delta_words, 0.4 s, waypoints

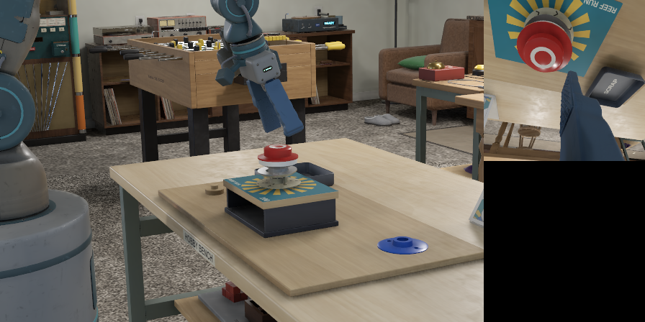R 49 270 1497, 26 95 19, -38 -8 92, 90. Camera 460, -1 22 98, 100 4 0

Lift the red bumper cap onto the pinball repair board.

R right 2 down 36 near 5 close 22
